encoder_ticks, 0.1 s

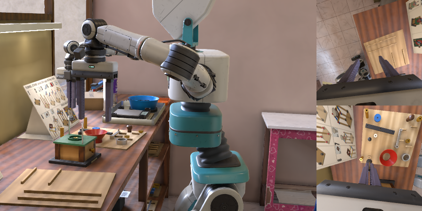R joints 104 39 -102 68 -79 91 -46, 574 -299 172, 1 0 -100, -96 29 -1, 6. L joints 147 70 -125 110 -67 103 113, 370 370 274, 0 0 -100, 97 -24 0, 75. Torso joints 320. Base. Camera 170 1712 573, 1 -98 -19, -100 -1 3
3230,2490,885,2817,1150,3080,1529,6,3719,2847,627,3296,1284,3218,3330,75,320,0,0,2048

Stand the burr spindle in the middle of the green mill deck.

3277,2464,900,2813,1173,3134,1555,0,3719,2847,627,3296,1283,3218,3329,75,320,0,0,2048
